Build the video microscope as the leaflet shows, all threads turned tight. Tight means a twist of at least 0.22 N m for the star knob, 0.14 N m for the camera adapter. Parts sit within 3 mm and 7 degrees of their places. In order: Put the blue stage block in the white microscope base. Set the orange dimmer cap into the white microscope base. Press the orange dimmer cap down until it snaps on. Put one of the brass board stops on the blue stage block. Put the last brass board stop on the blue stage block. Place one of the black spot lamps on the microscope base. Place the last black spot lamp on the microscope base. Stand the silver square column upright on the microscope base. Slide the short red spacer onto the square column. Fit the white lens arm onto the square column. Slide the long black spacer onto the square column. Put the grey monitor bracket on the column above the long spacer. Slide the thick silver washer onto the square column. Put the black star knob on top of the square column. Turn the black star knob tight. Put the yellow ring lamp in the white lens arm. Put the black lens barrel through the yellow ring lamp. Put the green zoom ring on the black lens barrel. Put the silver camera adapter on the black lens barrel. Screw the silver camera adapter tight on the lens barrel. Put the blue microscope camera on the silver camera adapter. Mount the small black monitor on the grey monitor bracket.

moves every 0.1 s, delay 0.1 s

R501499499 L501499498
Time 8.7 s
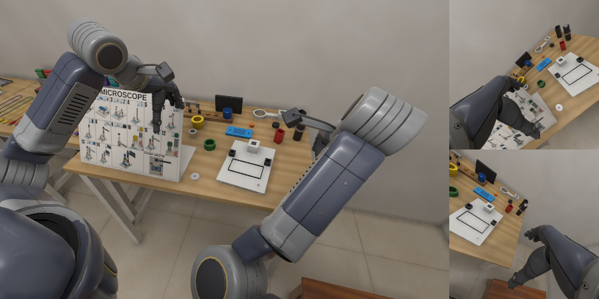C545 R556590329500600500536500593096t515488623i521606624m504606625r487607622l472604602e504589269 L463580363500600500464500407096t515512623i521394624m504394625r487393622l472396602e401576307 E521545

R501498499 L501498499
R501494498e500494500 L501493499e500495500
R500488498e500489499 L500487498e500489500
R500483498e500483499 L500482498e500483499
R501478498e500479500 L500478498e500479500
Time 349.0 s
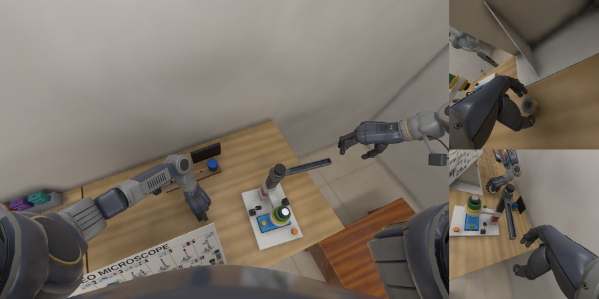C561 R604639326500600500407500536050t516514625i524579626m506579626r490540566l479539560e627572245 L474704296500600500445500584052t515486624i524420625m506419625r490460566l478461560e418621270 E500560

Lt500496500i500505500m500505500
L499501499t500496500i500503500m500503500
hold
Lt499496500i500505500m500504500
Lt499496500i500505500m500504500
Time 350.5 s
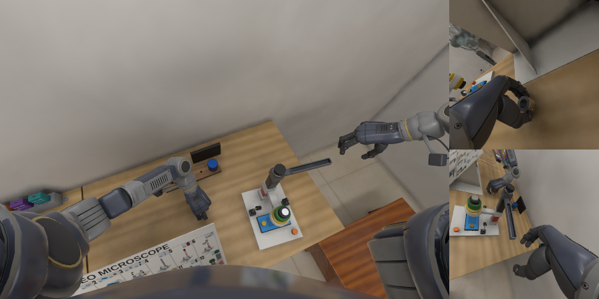C561 R604639326500600500407500536050t516514625i524579626m506579626r490540566l479539560e627572245 L474708296500600500445500583028t515476624i524433626m506432625r490460561l479461555e419621270 E500560

Rt499498500i499504500m500495498 Lr500499497l500499498
Rt500490501i497513501m499479487
Rt499480500i495520500m499467468
Rt500477498i495518498m500474459 Lr499499499l500499499
Ri494513497m501487468
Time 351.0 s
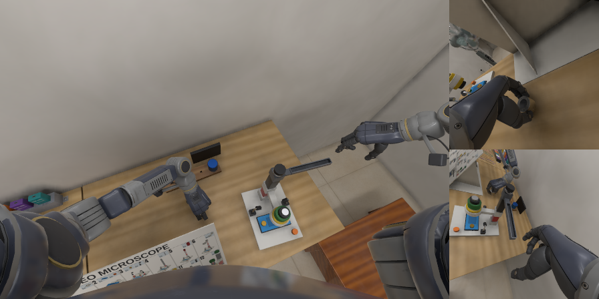C561 R604639326500600500407500536059t515499625i520596626m505550602r490540566l479539560e627572245 L474708296500600500445500583028t515476624i524433626m506432625r490459557l479460552e419621270 E500560

Rm501499484
Rm501499492 Lr500498499l500499499
hold
Rt500499500m500499497
hold
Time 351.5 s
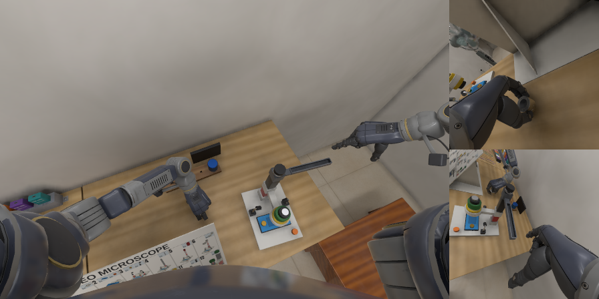C561 R604639326500600500407500536072t515488623i515605624m506543575r490540566l479539560e627572245 L474708296500600500445500583028t515476624i524433626m506432625r490457556l478458551e419621270 E500560

hold
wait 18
R501499489493503503500t500505502i500492502 L500488499
R504499478486507507500t500513502i500483502 L500475499
R506500469481511510500t500512501i500484501 L504469498500498500500e488495497
R505502464478512512500t500511500i500489500 L510468496500495500500e490496497
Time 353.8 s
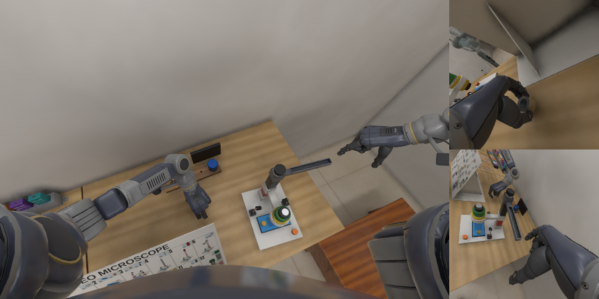C561 R605639319493599486410499543056t515497625i515592626m506543574r490540566l479539560e627572244 L475701296500600501444499583028t515476624i524433626m506432625r490457556l478458551e417621269 E500560

R503505465476513515500t500509500i500490500 L519464496500491500500
R500508468476513516500t500511500i500496500e498508502 L527461495500487500500
R495512471478513517500t500509500i500496500e497513502 L531460494500485499500
R490515475479513518500t500502500i500496500 L531459494501485499500
R483519479480512519500t500510499i501486498m500500498r500500498l500501498 L531459494501485500500
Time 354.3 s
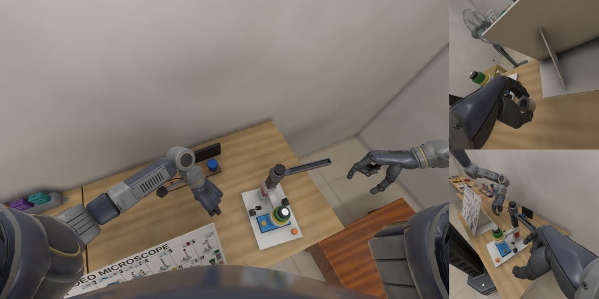C561 R604643301458578453424497565036t515512625i515582626m506543574r490540566l479539560e626576243 L488681294500600501428499570028t515476624i524433626m506432625r490457556l478458551e415621266 E500560

R476523484481512520500t500500499i500498500m500501500r500500501l501500500 L532459494500484500500
R469528490482512520500t500501500i500504500m500500501r500500501l500500501 L534461494500484499500
R464531496484511519500t500497500m500500501l500500501e482537510 L535463494500483499500
R462532499486511518500e479537511 L538466493500481499500
R461531500488510518500e475538511 L541470492501480500500
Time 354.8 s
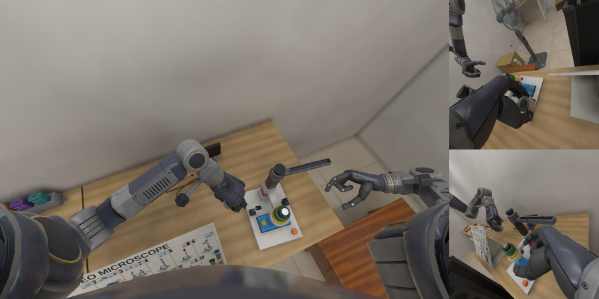C561 R587656295424537447441497581034t515513624i515580625m506544574r490540566l478539560e619594245 L507660292500600502410499544028t515476624i524433626m506432625r490457556l478458551e421624265 E500560

R460530499490509517500e470538510 L544475492501479500500
R461527497491509515500e468536505 L547481492501478499500
R467517494494506510500e475525495 L549489491501476499500
R475507491e488512487 L550495491501476500500
R487501494 L548499491501477500500
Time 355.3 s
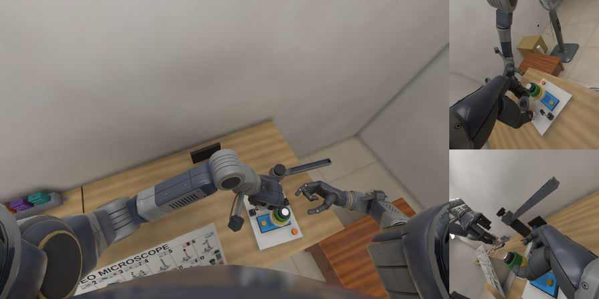C561 R569668294411507455454497589034t515513624i515580625m506544574r490540566l478539560e604613248 L530650288499600503400499509028t515476624i524433626m506432625r490457556l478458551e436626272 E500560

R496500497 L544502492501478499500
R499500499500500500500 L532507495501484499500
L519512497501491499500
L507516499501495500500
L500517499t501480495m501509497
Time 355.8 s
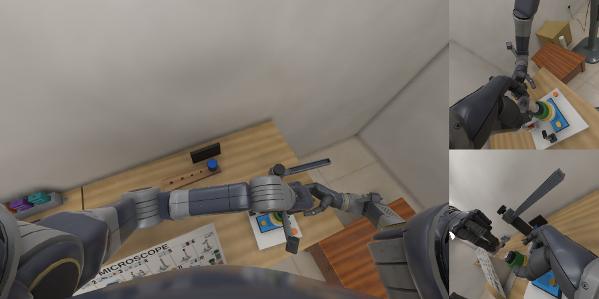C561 R565669293411507455455497589034t515513624i515580625m506544574r490540566l478539560e602613245 L550652285498600504403499476028t515476624i524433626m506432625r490457556l478458551e451624279 E500560

L498511499
hold
hold
hold
hold
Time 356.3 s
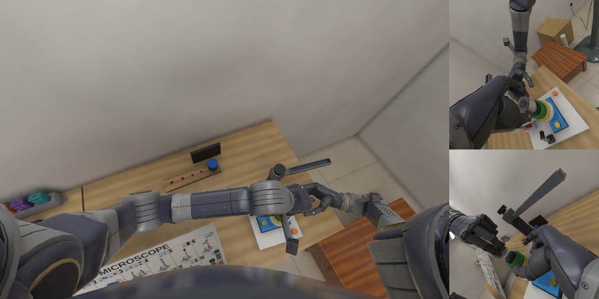C561 R565668293411507455455497589034t515513624i515580625m506544574r490540566l478539560e603613245 L551657285498600504403499475028t514476624i524433625m507432625r490457556l478458551e451625277 E500560

hold
R498499499
hold
R498499499
hold
Lt503479494
hold
L498501499501500499500
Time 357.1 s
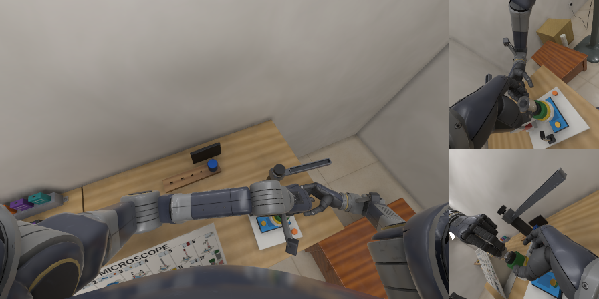C561 R565668293411507455455497589034t515513624i515580625m506544574r490540566l478539560e603613245 L551657285498600504403499475028t514476624i524433625m507432625r490457556l478458551e451625277 E500560

L497504500501500498500
L497505499501500498500
L497505499t503486497i498508498m499507498
L498504499
L499504499
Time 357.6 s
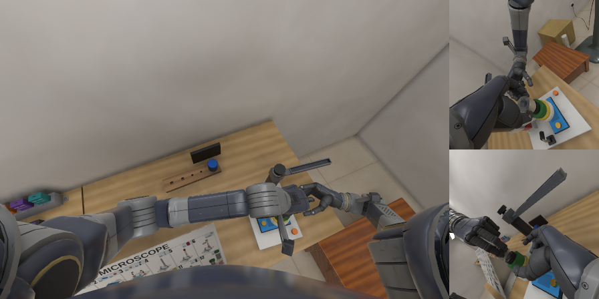C561 R565668293411507455455497589034t515513624i515580625m506544574r490540566l478539560e603613245 L550659286500600505403501475029t515476624i524433626m507432625r490457556l478458551e449626275 E500560

L499504499t501485497
L499504499
L499503499
hold
Lt501484496
Lt501482495i499510497m500508497
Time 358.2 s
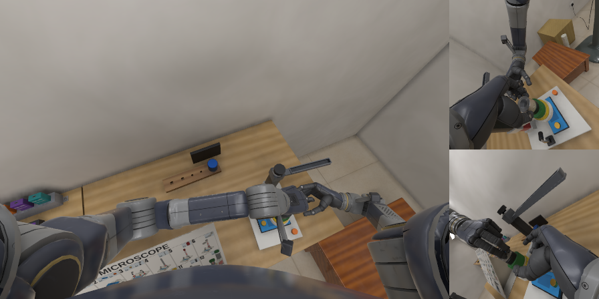C560 R565668293411507455455497589034t515513624i515580625m506544574r490540566l478539560e603613245 L550661286500600505403501475029t516477624i523433626m506433625r490457556l478458551e449627274 E500560

Lt501480495i499511497
R496500498 Lt502472491i499515495m500513495
R491500495 L498501499t502470490i498516495m499513494
R485500493 Lt502469489i498517494m499515494
R481500491
R479501490
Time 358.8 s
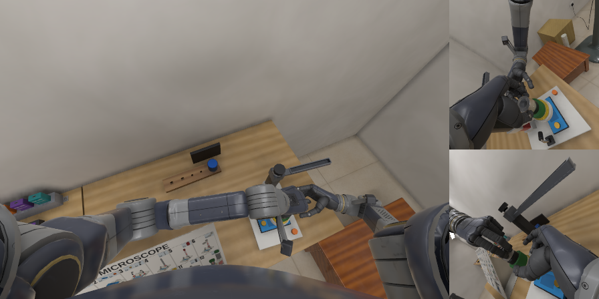C561 R561669292411507455455497589034t515513624i515580625m506544574r490540566l478539560e602614242 L550661286500600505403501475027t516476624i523433625m506433625r490457556l478458551e448627274 E500560

R480501489
R482500490t500506500i500495500e497501488
R486500493
R492500495t500506500i500495500 L499501500
R496500497t500504500i500495500
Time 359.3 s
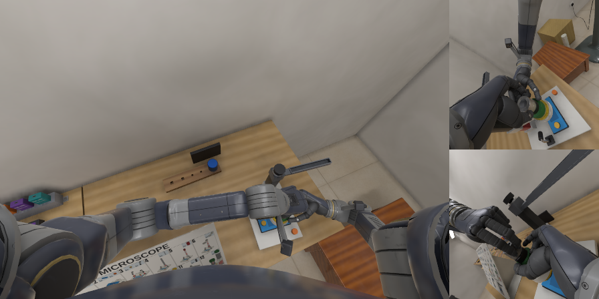C560 R552669287411507455455497589027t515518624i515576625m506544574r490540566l478539560e599615235 L550661286500600505403501475027t516476624i524433625m506433625r490457556l478458551e449627274 E500560

Rt500504500i500495500
Ri500495500
Rt500504500i500495500
Rt500504500i500495500
Rt500504499i500495499 Lt501469490
Rt501516496i502484495m500500498r500500498l501500498
Rt502527492i504474491m500500497r500500497
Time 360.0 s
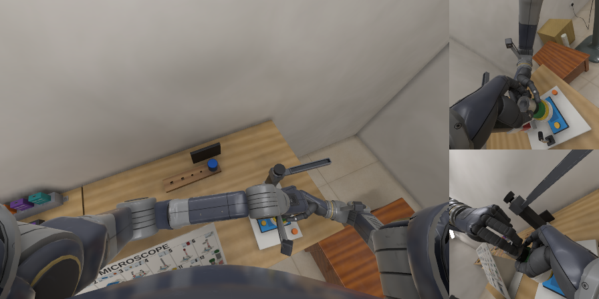C560 R551669287411507455455497589019t515523625i515570626m506544574r490540566l478539560e599616234 L550661286500600505403501475027t516476624i524433625m506433625r490457556l478458551e449627274 E500560

Rt503530490i505470489m500500497r500500497l501500497 L499501500500512500500t500484496i499509498m500508498e498495512
Rt503530490m500500497r500500497 L499501499500533502500t501500500i500500501m500501500
Ri499470488m500500497r500500497l501500498 L498501500500548503500t501501500i500499500m500499500
Rm500500497r500500497l500500498 L497502501500553503500
Rt504533488i487473488m500500497r500500497l500500498 L497501501500555503500
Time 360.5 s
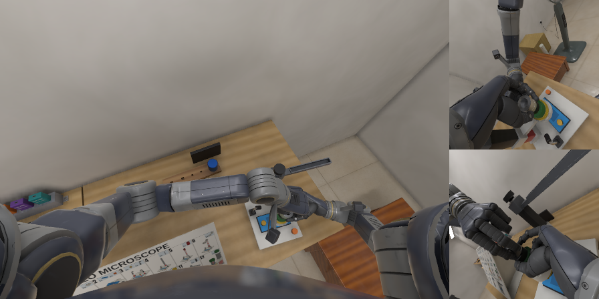C560 R552670287411507455455498589017t516523625i531566625m506544570r490540562l479539556e599616235 L551661286499600506400499506030t517477625i524431626m506433625r490457556l478458551e449621286 E500560

Rt506534488i486474488m500500497r500501497l500500498 L498500500499556503500
Rt507535487m500500497r500501497l500501498 L499498499499556502500
Rt509532488i499472488m500500497l500501498 L500497498499555502500i499504499
Ri503474490r500501498 L500498498499555502500
R499501497500499499500m500501498l500501499 L500498498499555502500
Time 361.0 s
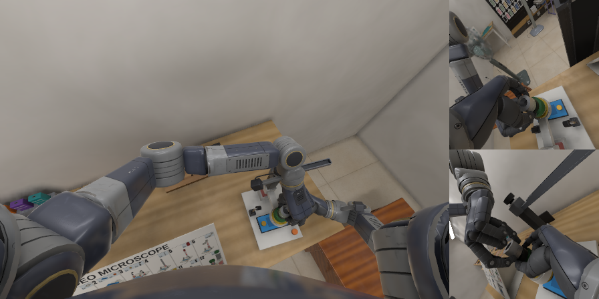C561 R551669287411506456455497589017t515523624i515567625m506544565r490541558l478540553e599616234 L550662286499600506454494589032t516478624i524430626m506431625r490457556l478458551e469604301 E500560

Ri504473490r500501499l500501499 L499498498500555503500t499496500i500502500r500503510l501503509
L499499499501555503500t499491498i500503499m500503499r500503509l501503507e557471477
L499499499500544502500t500487497i500505499m500505498r500501503l501501503
Rt506531489r499501499 L499499499500523501500t500491498m500503499r500500497l501499498
R498501498 Lt500495499
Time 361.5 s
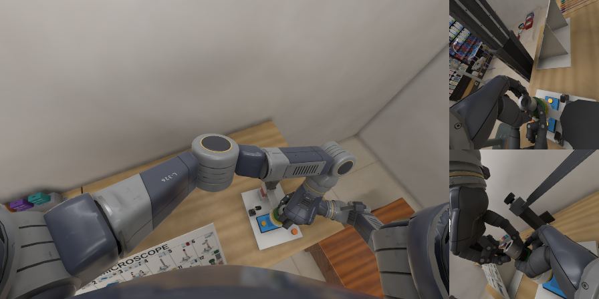C561 R551669287411507455455496589017t517524624i515568625m506545563r490542556l478541551e599616234 L550662285500600505552495585029t516476624i524430625m506432625r490460564l479461558e497590292 E500560

Lt499496499i499505499r500500497l500500498
L498499500r500499498l500500498
Lt500496499m500502499l500499498
Lt500497500i500504500m500501500l500499499
L499498499499500501500t500499500i500501500l500500501
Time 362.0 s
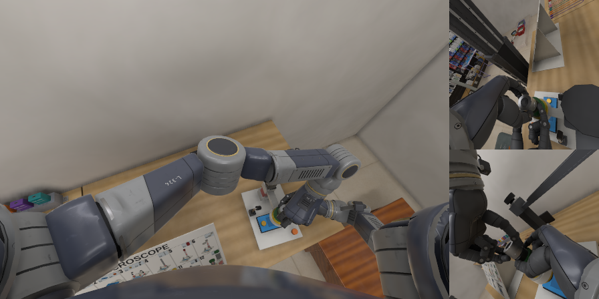C561 R551669287411507455455496589017t516524624i515568625m506545563r490543556l478541551e599616234 L550662285500600505561496579029t516476624i524430625m506432625r490459559l479459553e498589292 E500560

L498497500498498501500t500501500i500499500m500499500r500501501
L498498500498480500500t500502500i500498500m500498500
L498499500500459499500t500503500i500497500m500497500
L498500500501449499500t500504500i500496500m500496500e451521525
L498499499501447498500t500506500i500494500m500493500r500500502l500500502
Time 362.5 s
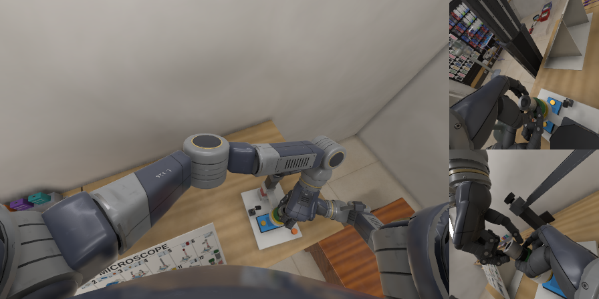C561 R551669287411507455455496589017t516524624i515568625m506545563r490543556l478541551e598616234 L550661286498600503525497597035t516478624i524427626m506429625r490460560l478460554e491593296 E500560

Rt505531489 L498499498500447498500t500505500m500494500r500499503l501501503
L499499498500447498500r500500504l501501504e445527502
L499500498501447499500r500500503
L499500498501447499500t500501500m500499500l500500502
L499499498501447498500r500500502
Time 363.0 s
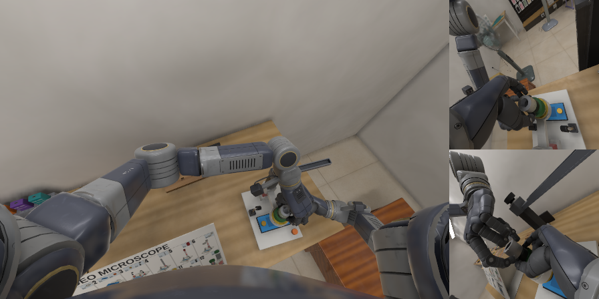C561 R552669287411507455455496589017t516524624i515568625m506545563r490543556l478541551e599616234 L550661286498600503432496573046t515484624i524422626m506422625r490460564l479461559e462607300 E500560

L499499498501448498500
L499499498501448498500
L500499498501447499500
L500500498501447499500
L499501499501447499500
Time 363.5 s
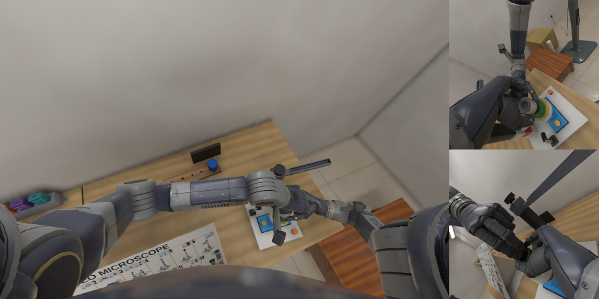C561 R552669287411507455455496589017t516524624i515568625m506545563r490543556l478541551e599616234 L550661286498600502401499483047t515484624i524422626m506422625r490460566l479461559e448622284 E500560

L498501499502447499500
L498501499502447500500e532500495
L498501499501446500500
L499500500501446500500
L499500499502447500500
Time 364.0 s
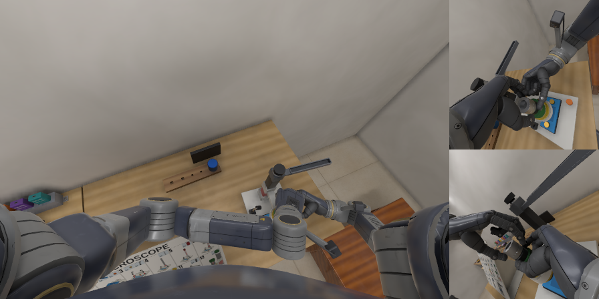C561 R552669287411507455455496589017t516524624i515568625m506545563r490543556l478541551e599616234 L550661286499600502461501408047t515484624i524422626m506422625r490460566l479461559e461626274 E500560

L499499498502449500500
L499499497501467500500
Rt504531489i505472489 L499499497500488500500
L497500499500498500500
L498499499
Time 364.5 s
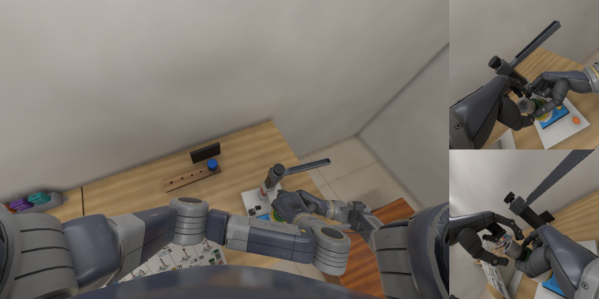C560 R551669287411507455455497589017t517524624i521568626m506545563r490543556l478541551e598616234 L550661286499600503520503402047t515484624i524422626m506422625r490460566l479461559e479620272 E500560

Ri497471488
L499499498t500496500i500505500m500504500
L498498497502500499500t500495500i500506500m500505500
L496496495504500498500i500506500m500505500
Rt504531489 L497497495504500499500t500496500i500506500m500505500
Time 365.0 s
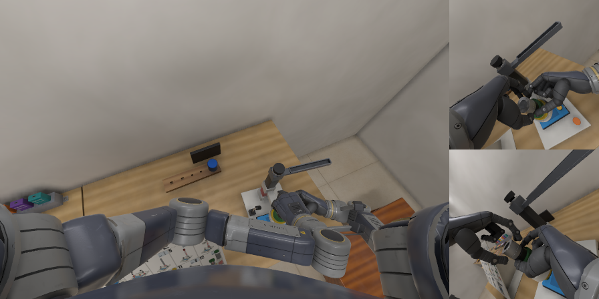C561 R551669287411507455455497589017t517524624i521567625m506545563r490543556l478541551e599615234 L550660285499600505520505402039t515481624i524427626m506426625r490460566l479461559e479620271 E500560

L498499498t500496500m500505500
hold
Li500503499m500501499
Rt505531489 Lt500492498i499506498m500503498r500500498l500500498
Lt501487497i499508498m500505498r500500497
Ll501500497
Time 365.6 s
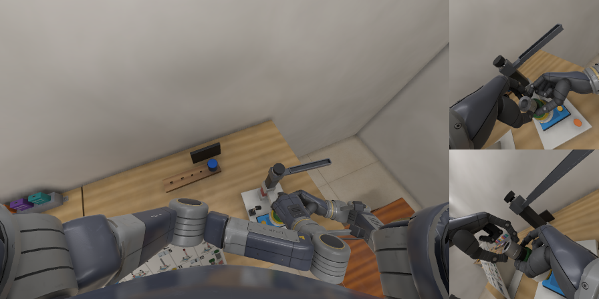C561 R551669287411507455454497589017t518524624i521567625m506545563r490543556l478541551e599615234 L549660285500600507520507402030t515476624i524432625m506431624r490460565l479461558e479621271 E500560

Lt501488497i499508498m500506498r500500497
Lm500506499r500500497l501499498
Lt500489498l500500498
Rt506531489 L499499499500504500500t500490498i499508499m500505499r500500497l500500498e498499504
L499499499500523501500t500491498i499507499l500500498e481505508
L499500499500542503500t500492498i499506499m500503499r499500497l500499498
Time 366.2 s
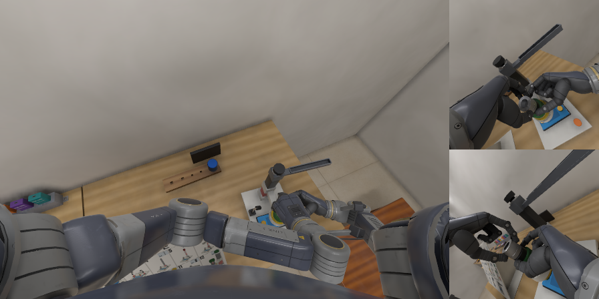C560 R551669287411507455455497589017t518524624i521567625m506545563r490543556l478541551e599615234 L549660285500600507518507402029t515476624i524432625m506432625r491460560l479460555e478621272 E500560

L498500498500551504500t500494499i499505499r499499498l500499498
L497500498500553504500t500495499i499504499m500502500e451511499
L498500498500553503500t500496500m500501500r500498500
L499500498500553503500l500500501e463503502
L500500498500553504500t500496499i500504499r500499501
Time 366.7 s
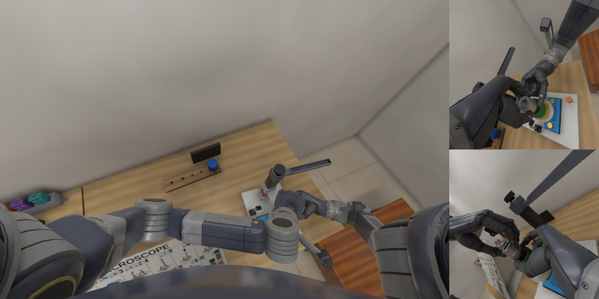C561 R551670287411507455455497589017t519524624i521567625m506545563r490543556l478541551e599616234 L549660285500600507434505425030t515476624i523432626m506431625r490459558l479459552e455627273 E500560

Rt506532488 L500500499500553504500t501497499i500503499r500500502l500500502
L499500499500552503500t501498500i500502500m500501500
L498500500500551503500t501496500i500502500r500501502l501501502
L498500500499551504500t500493499i500503499m500503499l501500501
L498500500499552504500t499495499i500502499m500502499r500500499l500500499
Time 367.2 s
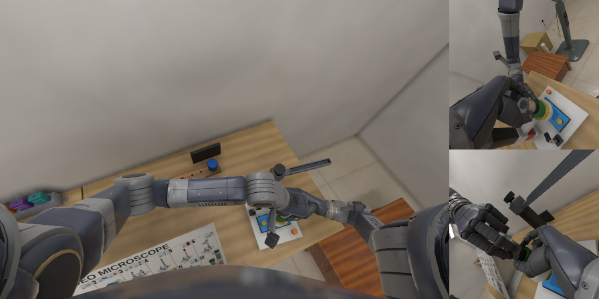C561 R552669287411507455455497589017t519524624i521567625m506545563r490543556l478541551e599616234 L550660284500600508401499514030t516477625i524433626m506431625r490458560l478460554e447618289 E500560

L499499500500553504500t498497499l500500499
Rt506531489 L500498500500553504500t498498499i500501500m501501500r499500500
L500498499499553504500t498497499m501502500r500500501l501500501
L500499498499554504500t498494499i499503500m500503499
L500499498500554504500t498493499m500504499r500499499l500499499e558472496
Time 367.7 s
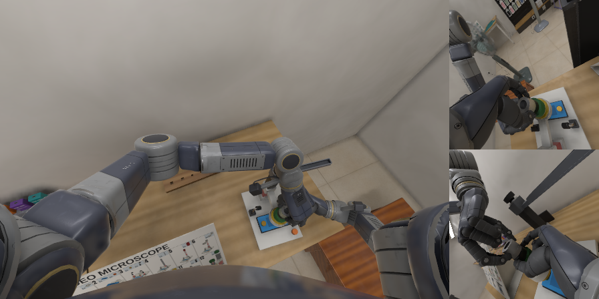C561 R552669287411507455455497589017t519524624i521567625m506545563r490543556l478541551e599615234 L549660285500600508457493590030t517477624i524433625m506430625r490459560l478460554e465602303 E500560

L500498498500554504500r500499498
Rt507532488 L500498498500554504500t498494499
L500498497500551504500t498496499i500502499m500502499
L499498496500533503500t499498500i500501500m500501500
L499499496500511501500t500501500i500499500m500499500r500500501
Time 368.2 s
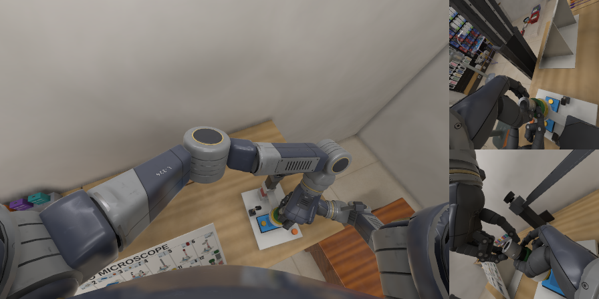C561 R552669287411507455455497589017t519524624i521567625m506545563r490543556l478541551e599615234 L549660285500600507552494585029t517476624i524433626m506431625r490458559l478459553e493589296 E500560

L498499497501483499500t500502500i500498500m500498500e489502509
L498499498501460498500t499503500i500497500m500497500
L498499499500449497500t499504500i500496500m500495500
L498499499500447496500t499506500i500491500m500493500r500501503l500501502e447523517
L499499498500448496500t499504500r500502503l500501504
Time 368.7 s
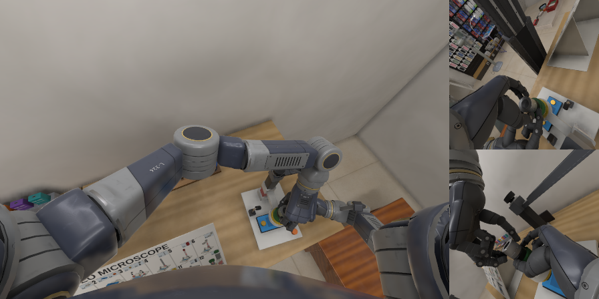C561 R551669287411507455455497589017t520524624i521567625m506545563r490543556l478541551e599616234 L549660285500600507515493599037t517480625i524429626m506427625r490458559l478459553e483594301 E500560

L499500497500448496500r500501504l500500503
L499500498500447496500t499501500r500501503l500500502e450524496
L499499498500447497500r500500502l500500502
L499499498500448497500r500500502
L499499498500449496500
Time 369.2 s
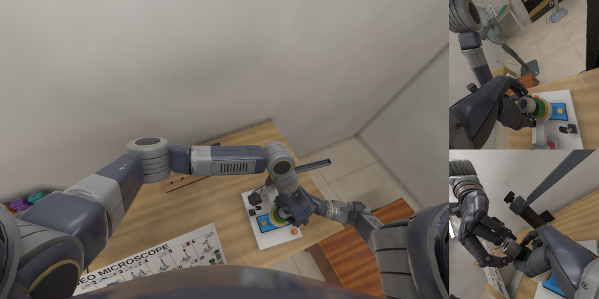C561 R551669287411507455455497589017t520524624i521567625m506545563r490543556l478541551e599616234 L549660285499600508432494573047t516484625i524422626m506422625r490460564l478460557e455606302 E500560

L499499498500450496500l501501501
L500499498500450496500l501501501
L500500498501449496500
L499500499501448497500
L498501499501447497500
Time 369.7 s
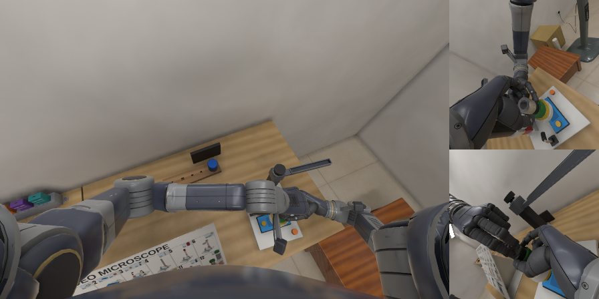C561 R552669287411507455455497589017t520524624i521567625m506545563r490543556l478541551e599616234 L550660284500600507403502477048t515485625i524422626m506422625r490460566l479461559e447622282 E500560

Rt507531489 L498502499501446498500e532505485
L498502499500446498500
L499500500501447497500t500498500i500502500m500501500
L499500499501447497500t500495500i500506500m500505500
L499500498501447497500e552484496
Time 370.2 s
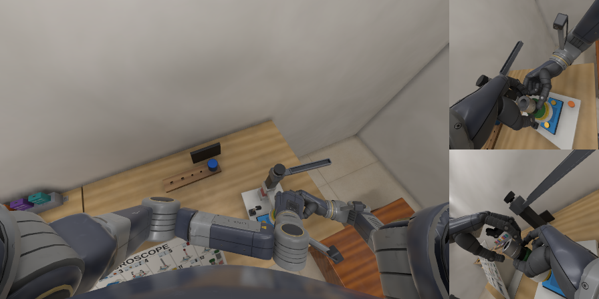C561 R552669287411507455455497589017t521524624i521567626m506545563r490543556l478541551e599616234 L550660285501600506457506410048t515485625i524422626m506422625r490460566l479461559e464625274 E500560

L498499497500463498500t500495500i500506500m500505500
L498498497500484500500t500495500i500505500m500505500
hold
L498500499t500496499i499503499m500501499
L499500499500501500500t500489497i499506498m500504498r500500497l500500498
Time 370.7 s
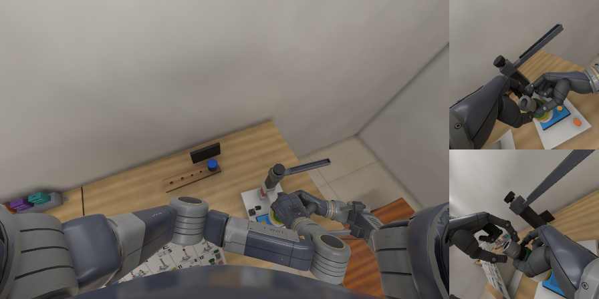C561 R551669287411507455454496589017t521524624i521567625m506545563r490543556l478541551e599616234 L549660285500600507520507402033t516477625i524430626m506429625r490460566l479461559e479620272 E500560

L499500499500516501500t500492498l501500497
L499500499500538502500t501490498i499507499m500506499r500500497
L499500498500550503500t501487497i499508498m500507498r500500497l501499498e454513507
L498499498500553504500r500500497l500500498
L498499498500553504500t500486496i499509498m500508498r500500497l500500498
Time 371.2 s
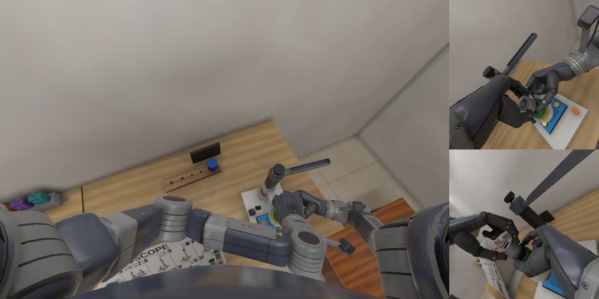C561 R551669287411507455455496589017t521524624i521567625m506545563r490543556l478541551e598616234 L549660285500600507474507404029t516474624i524431625m506430625r490460562l479460556e466624274 E500560

L499499498500553503500t500487497m500507499r500500497l500500498e460504500
L500499498500553503500t500488498i499508499l500499498
L500500498500553503500t501489498i499507499m500506499r500499497l500499498e479487528
L499500499500552503500t501491498i499505499m500505499l500499498
L498500499500551504500t502493498i500503499m500503499
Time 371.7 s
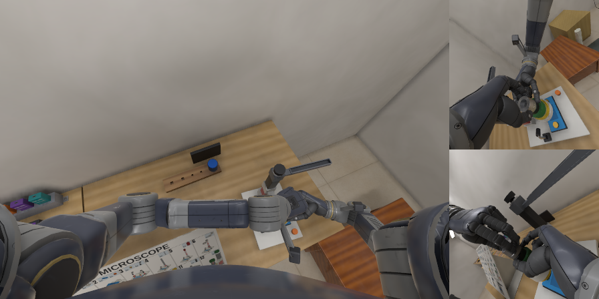C560 R552670287411507455455496589017t520524624i521567625m506545563r490543556l478541551e599616234 L550660285500600507405502470029t514475624i524433625m506431625r490459558l479460553e448624279 E500560

L498500498499551504500t501496499i500502500m500501500r499498500
L498500498499551504500t501497499i500501500r499499501l500500501
L499499498499551504500t500498500m500501500r500500503l500501502
L500498498499552503500m500501500r500501503l501501503
L500498497499553503500t499496499m500501499
